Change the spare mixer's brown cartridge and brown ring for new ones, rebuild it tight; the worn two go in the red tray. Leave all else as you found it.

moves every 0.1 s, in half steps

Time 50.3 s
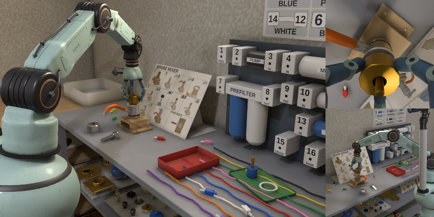C517 R464599627500600500567500574045t500470645i526515645m474516646e440506549

R502494499500398500500
R502494499502398499500
R502494499502398499500m534479477
R500494500500398500500
R500494500500398500500
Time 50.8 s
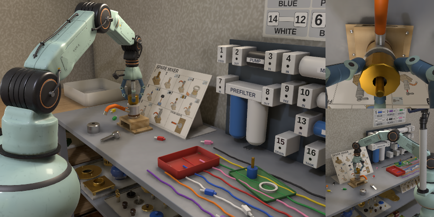C517 R464599627499600500476500597045t500470645i526515646m474515646e440506549

R501494499501398499500
R501494499501396499500
R500494500501398499500
R500494500501398499500i466478477m535478477
R500494500501398499500
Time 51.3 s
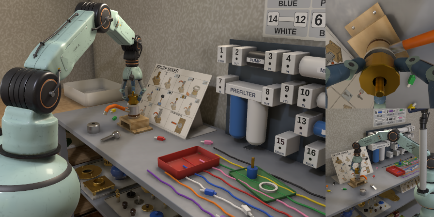C517 R464599627500600500406500535045t500470645i526515645m474515646e440506549

R500494500499396499500
R501494499499396499500
R500494500501398499500
R500494500503400500500
R500494500500398500500
